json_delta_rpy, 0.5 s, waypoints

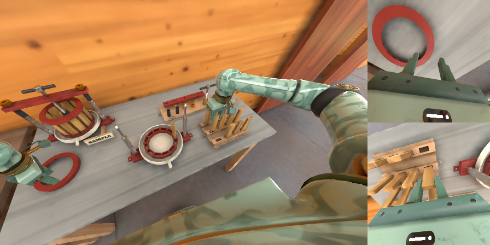R 459 -305 927, 1 0 -100, -10 100 0, 29. L 436 441 862, -1 1 -100, -81 -58 0, 50. Base. Camera 131 -24 1389, 59 -20 -78, -32 -95 0

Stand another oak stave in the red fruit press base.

{"right": {"position": {"x": -7.7, "y": 42.4, "z": 86.2}, "rotation": {"roll": 0.2, "pitch": 0.4, "yaw": -8.7}, "grip": 0.00}, "left": {"position": {"x": -0.1, "y": 0.1, "z": 0.1}}}
